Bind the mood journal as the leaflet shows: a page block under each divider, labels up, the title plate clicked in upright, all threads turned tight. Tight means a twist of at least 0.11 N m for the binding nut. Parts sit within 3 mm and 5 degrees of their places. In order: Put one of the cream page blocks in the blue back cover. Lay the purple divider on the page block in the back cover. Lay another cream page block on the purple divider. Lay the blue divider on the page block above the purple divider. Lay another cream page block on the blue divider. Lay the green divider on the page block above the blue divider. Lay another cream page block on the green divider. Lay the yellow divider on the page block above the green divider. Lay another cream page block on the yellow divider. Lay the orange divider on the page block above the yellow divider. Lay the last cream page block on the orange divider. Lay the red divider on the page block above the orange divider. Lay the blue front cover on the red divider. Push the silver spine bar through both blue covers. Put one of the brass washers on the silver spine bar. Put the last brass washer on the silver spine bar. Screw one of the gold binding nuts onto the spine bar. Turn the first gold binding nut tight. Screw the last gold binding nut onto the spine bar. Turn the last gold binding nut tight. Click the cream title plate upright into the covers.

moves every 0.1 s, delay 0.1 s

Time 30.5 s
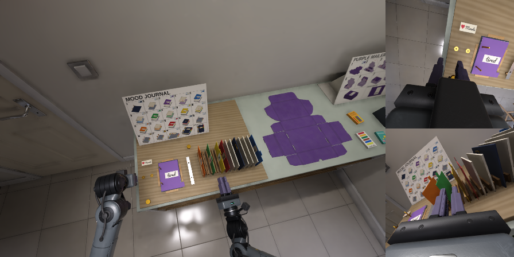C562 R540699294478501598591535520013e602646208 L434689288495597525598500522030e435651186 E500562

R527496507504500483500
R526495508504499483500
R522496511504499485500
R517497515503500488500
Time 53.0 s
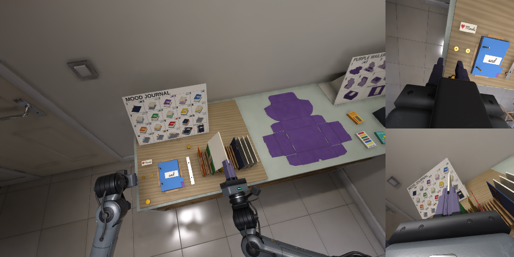C562 R537666304478500598588543520003e617637217 L434690288495597525598500522030e435651186 E500562

R470506492496500517500
R470506492496500517500
R470509492496500517500
R470513491496500517500
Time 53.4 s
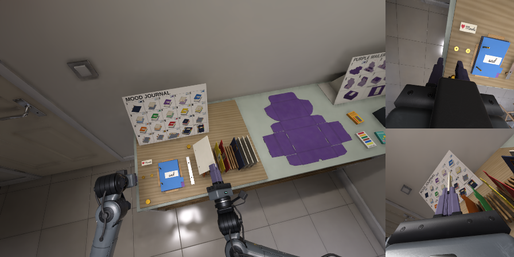C562 R522669300478501598571569515003e602646213 L434690288495597525598500522030e435651186 E500562

R470517491496500516500
R471520490495500516500
R471522490494501517500e469510493
R472524490494501517500
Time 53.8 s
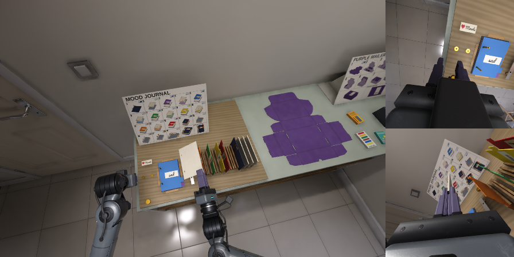C562 R510676296478501598554583511003e592650210 L434690288495597525598500522030e435651186 E500562

R471524491495500516500
R471524491495500516500
R472523490494501517500
R472523490494501516500
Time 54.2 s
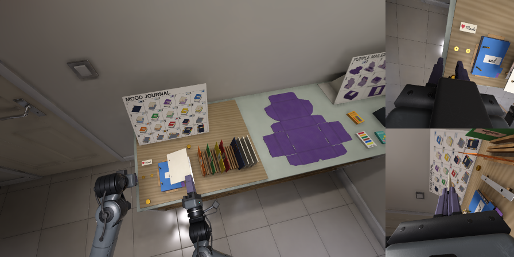C562 R498686292478504598531595503003e577653206 L434689288495597525598500522030e435651186 E500562

R474525491495500514500
R479526493496500512500
R489522496497500507500
R496518499
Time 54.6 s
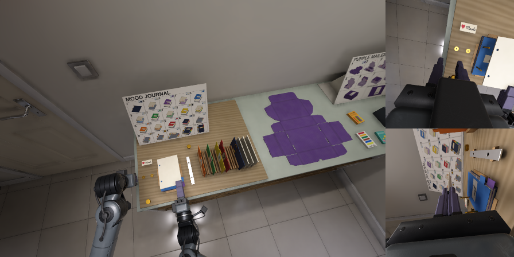C562 R486697288478506597509600496003e562654202 L434689288495597525598500522030e435651186 E500562

R501510500
R500503500
hold
hold
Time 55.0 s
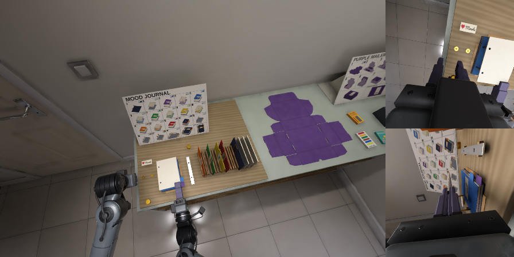C562 R485702288478507597507600494003e558653202 L434689288495597525598500522030e435651186 E500562

R501504501501501501500
R502509502
R501512501
R500513500
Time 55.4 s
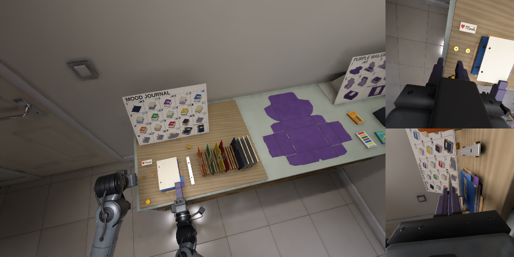C562 R486704288479506597506600495003e556653202 L434689288495597525598500522030e435651186 E500562

R500514500
R500513500
R500507500
hold
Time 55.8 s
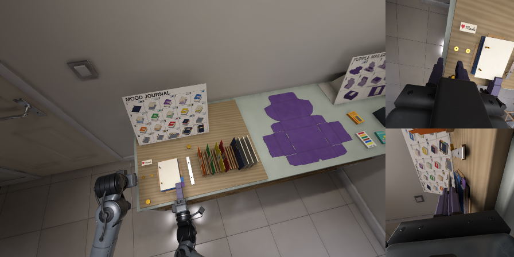C562 R486710288479506597506600495003e550652203 L434689288495597525598500522030e435651186 E500562

hold
R500500500500500500510
hold
hold
hold
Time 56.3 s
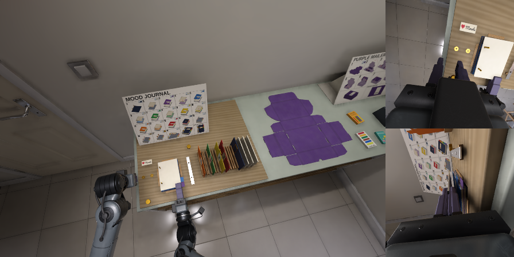C562 R486711288479507597506600495003e550652203 L434689288495597525598500522030e435651186 E500562

hold
hold
R500500499
R502500493
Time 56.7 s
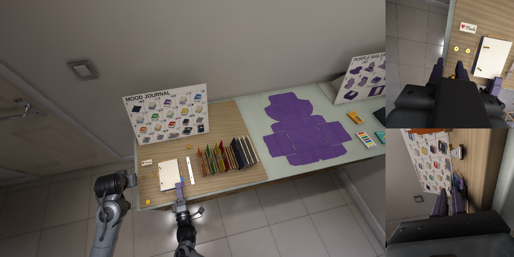C562 R486711288479506597506600495013e550652203 L434689288495597525598500522030e435651186 E500562

R504499486
R510496483502500497500
R516493486504499494500
R522492494506499490500
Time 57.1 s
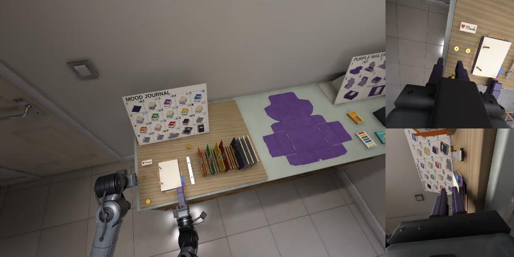C562 R489709282478505598509600497013e553653200 L434689288495597525598500522030e435651186 E500562

R525491501508499487500
R522492505507499484500
R518494505505500483500
R517495505504500483500e519501510
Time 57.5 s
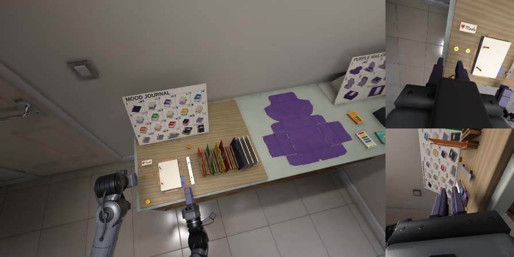C562 R500706283478500598534594507013e566654201 L434689288495597525598500522030e435651186 E500562

R517495505504500483500e520500510
R517495505504500483500e518499503
R516495505504500483500e517499499
R516496505504500482500e517499501
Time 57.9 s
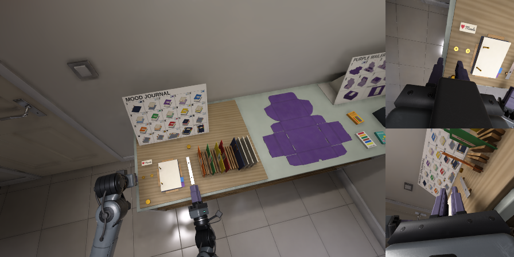C562 R506704285478501598554583512013e573654203 L434690288495597525598500522030e435651186 E500562

R517496505504500482500
R517495505504500483500
R517495505504500483500
R516495505504500483500
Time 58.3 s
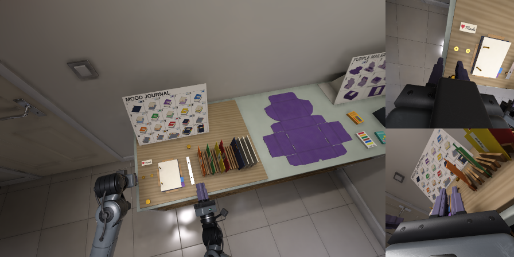C562 R514702287478500598575564517013e581653205 L434690288495597525598500522030e435651186 E500562

R517495505504500483500e515496498
R517496505504500483500e515496497
R517496504504500483500
R516495505504500483500
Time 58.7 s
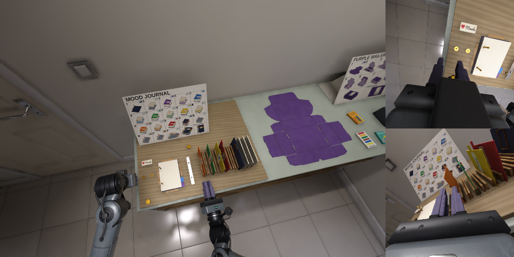C562 R521700289478500598589541520013e588651205 L434690288495597525598500522030e435651186 E500562

R516495506504500483500
R517496505504500482500
R516496505504500483500
R513496509504500486500
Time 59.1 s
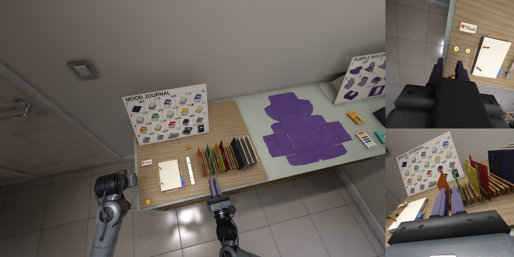C562 R529698292478500598597514522013e595649208 L434690288495597525598500522030e435651186 E500562

R509497514503500489500
R503498517501500493500
R498499518
R496500517
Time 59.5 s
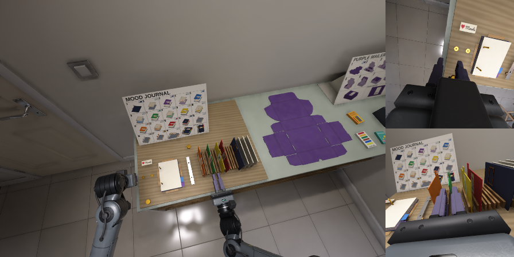C562 R531696298478500598598500522013e598648212 L434690288495597525598500522030e435651186 E500562

R496500515
R498500509
hold
hold
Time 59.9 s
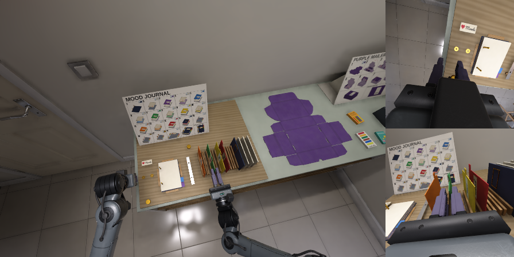C562 R530697303478500598598500522013e597648215 L434690288495597525598500522030e435651186 E500562

hold
R500500500500500500487
hold
hold
hold
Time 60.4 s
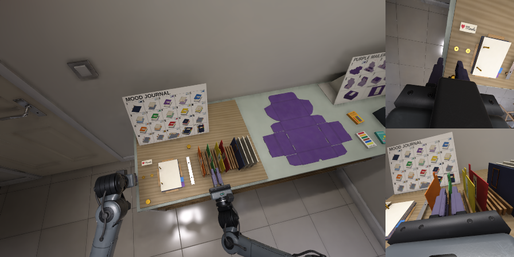C562 R530697303478500598598500522003e597648215 L434690288495597525598500522030e435651186 E500562

hold
hold
R500498500
R500492500
R499484500
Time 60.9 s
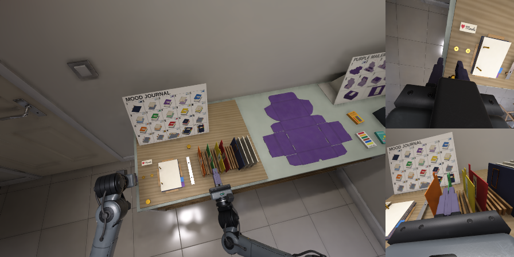C562 R530696303478500598598500522000e597648215 L434690288495597525598500522030e435651186 E500562

R499471500
R500460500
R500453501e523488507
R500451501
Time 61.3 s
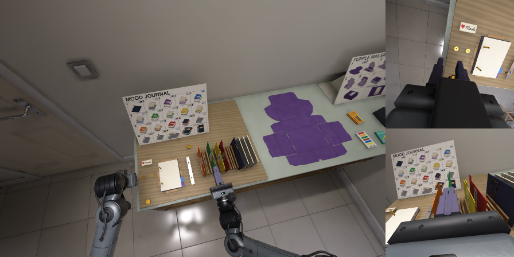C562 R530682303478501598598500522000e607644216 L434690288495597525598500522030e435651186 E500562

R497453499500500503500
R493459497499500507500
R487476496498500512500
R484494495497500515500
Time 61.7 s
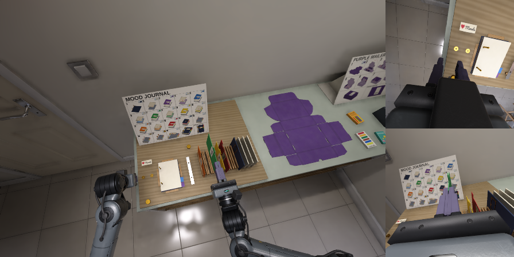C562 R528664302478501598597505522000e611641217 L434690288495597525598500522030e435651186 E500562

R481503493497500517500
R481505493497500517500
R482507494497500517500
R482510494496500517500
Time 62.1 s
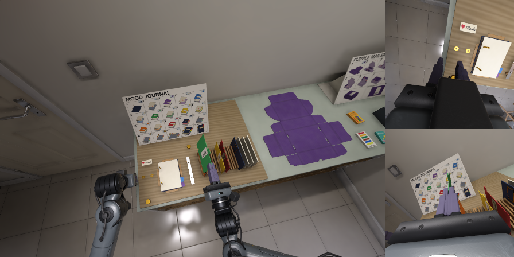C562 R521663300478500598593530521000e605645214 L434689288495597525598500522030e435651186 E500562

R482514494495500517500e481508496
R482516494496500517500e480508496
R482517494496501516500e479508494
R483518493495501516500
